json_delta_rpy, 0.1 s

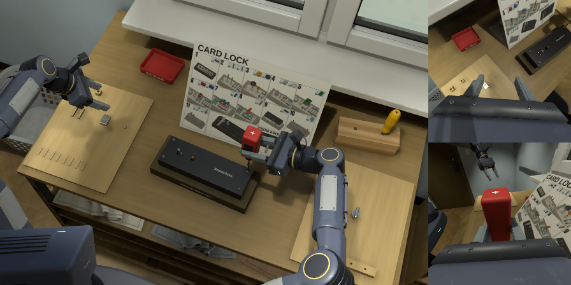R 567 -163 236, 7 95 -31, 100 -7 1, 42. L 569 289 230, 40 -40 -82, -71 -71 0, 68. Base. Camera -81 -298 1413, 46 17 -87, 36 -93 1

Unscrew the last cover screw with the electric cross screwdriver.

{"right": {"position": {"x": 0.6, "y": -1.0, "z": -2.7}, "grip": 0.29}}
